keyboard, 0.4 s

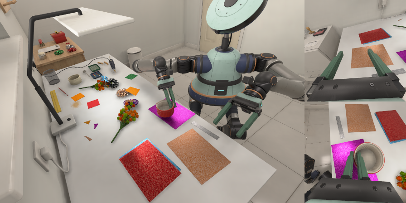R 44 520 617, 21 74 -64, -94 -3 -34, 10. L 214 441 384, -72 41 -55, -55 14 82, 80. Camera 1319, -7 61 79, 99 11 0

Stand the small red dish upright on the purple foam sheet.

R> d22 f11 w28 q4 x10
